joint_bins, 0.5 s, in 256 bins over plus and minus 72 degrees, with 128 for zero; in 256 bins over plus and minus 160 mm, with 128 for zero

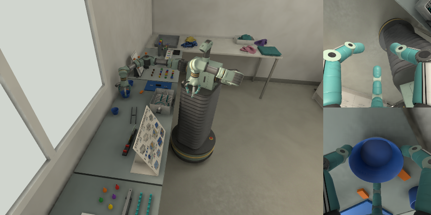R joints 98 74 -110 63 -111 95 -89, 431 -652 52, 0 0 -100, -67 -74 0, 92, tips 0 -56 147, 46 26 146, -46 26 146. L joints 122 25 -89 94 -105 127 -62, 441 92 344, 0 0 -100, 0 -100 0, 54, tips 0 35 146, 30 -17 146, -30 -17 146. Torso joints 325. Base. Camera 1548 558 1143, -65 -44 -63, -57 82 2

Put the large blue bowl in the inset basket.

142 128 127 128 118 145 120 138 128 128 128 128 128 128 128 128 128 128 128 128 128 128 128 128 96 128 128 128 128 128 128 128 128 128 128 128 128 128
